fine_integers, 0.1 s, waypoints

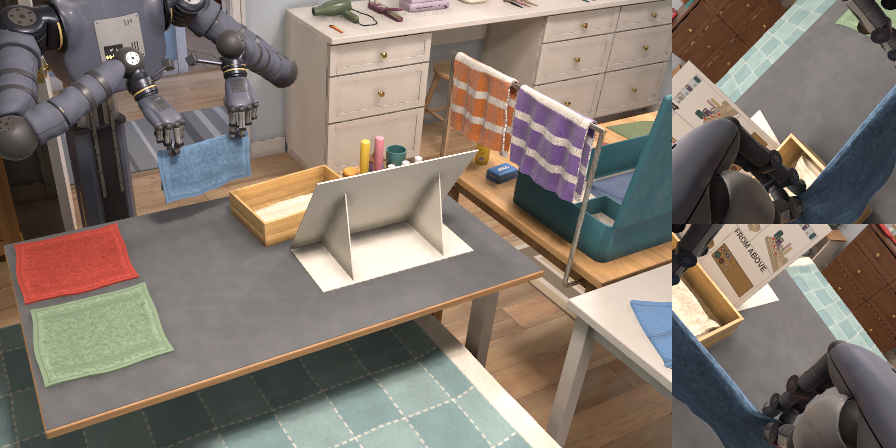R 415 -50 232, 0 0 -100, 98 18 0, 0, tips 15 36 125, 25 50 126, 6 51 125, -10 43 56, -22 42 50. L 437 121 233, 0 0 -100, -90 43 0, 0, tips 15 -37 125, 25 -49 125, 5 -50 126, -10 -43 56, -22 -42 51. Base. Camera 1791 -844 1004, -60 59 -53, 69 73 3
41489,-4964,23242,20139,24099,42,3,1503,3567,12498,2465,5031,12570,575,5108,12547,-986,4293,5568,-2173,4162,5048,43706,12067,23285,16695,-26580,62,0,1518,-3676,12479,2493,-4926,12542,496,-5045,12562,-990,-4331,5565,-2179,-4178,5071,0,0,0

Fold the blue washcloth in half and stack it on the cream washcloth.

41488,-5127,23247,20134,24104,59,99,1936,7050,10894,1865,3331,11835,478,3563,11643,-999,4290,5576,-2123,4140,5063,43707,11960,23316,16752,-26575,-11,0,1913,-6973,10926,1840,-3312,11764,497,-3475,11630,-1001,-4357,5546,-2115,-4099,5137,-1,0,404
